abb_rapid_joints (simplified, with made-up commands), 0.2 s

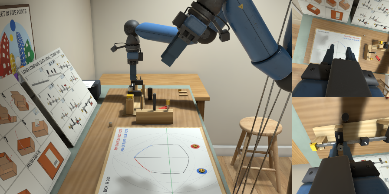R joints 12 28 71 0 -99 165, 592 -319 115, 0 0 -100, -6 100 0, 20. L joints 10 -1 145 6 -108 -6, 457 257 320, 59 0 -81, 0 -100 0, 40. Torso joints 826. Base. Camera 491 1032 475, 3 -95 -32, -100 -3 -1
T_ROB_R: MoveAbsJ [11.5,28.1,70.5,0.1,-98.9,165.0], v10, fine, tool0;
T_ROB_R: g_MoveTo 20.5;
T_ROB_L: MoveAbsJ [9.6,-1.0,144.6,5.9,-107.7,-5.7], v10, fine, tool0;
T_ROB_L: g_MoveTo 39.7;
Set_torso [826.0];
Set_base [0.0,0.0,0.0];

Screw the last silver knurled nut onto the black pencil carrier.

T_ROB_R: MoveAbsJ [11.6,27.8,71.0,0.3,-98.6,165.0], v10, fine, tool0;
T_ROB_R: g_MoveTo 30.5;
Set_base [0.0,0.1,0.0];
